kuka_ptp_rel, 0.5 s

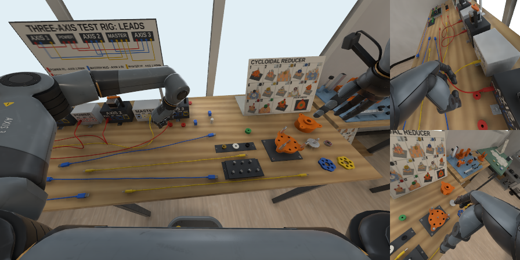R joints 65 124 -54 117 -84 84 -98, 419 -401 285, -1 25 -97, 41 -88 -23, 96, tips 17 -13 122, 29 106 123, 6 107 125, -18 107 121. L joints 83 48 -85 85 -101 101 -11, 552 149 88, 24 -10 -97, 36 -92 18, 5, tips 17 -31 108, 25 -62 109, 6 -44 75, -13 -40 67. Torso joints 650. Base. Camera 126 0 559, 62 0 -78, 1 -100 0

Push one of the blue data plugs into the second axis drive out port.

R: PTP_REL {A1 -0.03, A2 -0.06, A3 0.00, A4 -0.05, A5 -0.03, A6 -0.01, A7 -0.01}
L: PTP_REL {A1 0.00, A2 -0.04, A3 0.00, A4 -0.06, A5 -0.01, A6 0.00, A7 -0.03}
L: GRIP(66.1)
L: SET_thumb({thumb_x -0.6, thumb_y 35.7, thumb_z 15.7})
L: SET_index({index_x 3.1, index_y -38.1, index_z 16.3})
L: SET_middle({middle_x 0.0, middle_y -39.8, middle_z 46.7})
